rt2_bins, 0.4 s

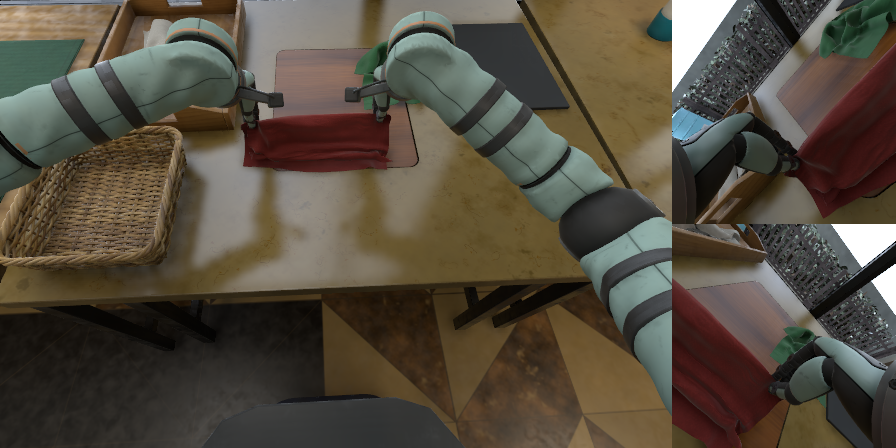R 657 -110 67, 2 0 -100, 100 0 2, 0, tips 13 30 104, 18 41 105, 4 40 105. L 651 114 67, 2 0 -100, -100 0 -2, 0, tips 12 -31 106, 18 -43 106, 2 -41 107. Base. Head -3 46. Camera 207 -4 483, 48 -4 -88, -5 -100 1

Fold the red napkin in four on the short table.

0 118 128 152 128 123 128 255 128 128 128 128 128 128 128 128 128 119 128 152 128 123 129 255 128 128 128 128 128 128 128 128 128 128 128 128 128 128
